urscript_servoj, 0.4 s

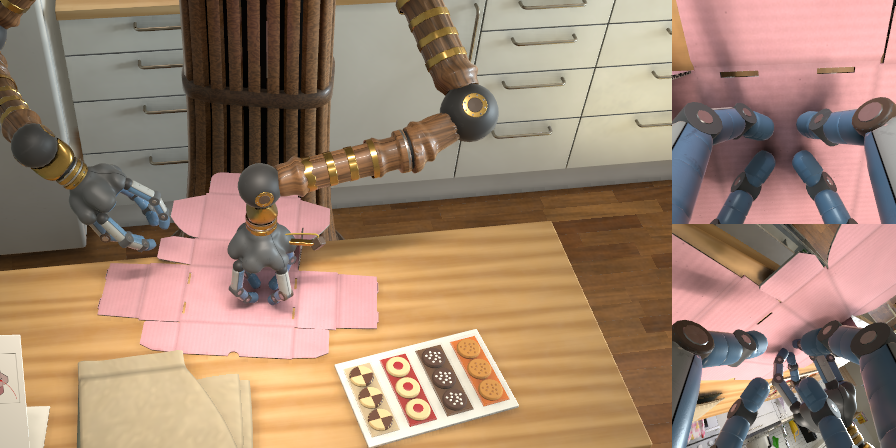R joints 84 48 -107 115 82 -71 -66, 511 -150 963, 0 69 -72, -11 72 69, 48, tips 0 -34 179, 34 0 179, 0 33 179, -34 0 179. L joints 40 60 -108 105 54 -83 -63, 562 83 867, 2 2 -100, 71 70 3, 35, tips 0 29 176, 26 0 175, 0 -25 175, -25 0 175. Torso joints 490. Base. Camera 1837 226 2365, -70 0 -71, -5 100 5
servoj([1.4690, 0.8346, -1.8593, 2.0106, 1.4326, -1.2342, -1.1504]) # right
rq_move(193) # right
set_thumb([0.000, -0.034, 0.179]) # right
set_index([0.034, 0.000, 0.179]) # right
set_middle([0.000, 0.033, 0.179]) # right
set_ring([-0.034, 0.000, 0.179]) # right
servoj([0.6975, 1.0397, -1.8918, 1.8285, 0.9400, -1.4455, -1.0971]) # left
rq_move(210) # left
set_thumb([0.000, 0.029, 0.176]) # left
set_index([0.026, 0.000, 0.175]) # left
set_middle([0.000, -0.025, 0.175]) # left
set_ring([-0.025, 0.000, 0.175]) # left
set_torso([0.490])
set_base([0.000, 0.000, 0.0000])

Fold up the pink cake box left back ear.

servoj([1.6076, 0.7649, -2.0199, 1.9198, 1.4548, -1.1820, -1.2469]) # right
rq_move(192) # right
set_middle([0.000, 0.034, 0.179]) # right
set_ring([-0.033, 0.000, 0.179]) # right
servoj([0.7002, 1.0270, -1.8953, 1.8087, 0.9561, -1.4296, -1.1152]) # left
rq_move(197) # left
set_thumb([0.000, 0.032, 0.178]) # left
set_index([0.031, 0.000, 0.178]) # left
set_middle([0.000, -0.032, 0.178]) # left
set_ring([-0.032, 0.000, 0.178]) # left
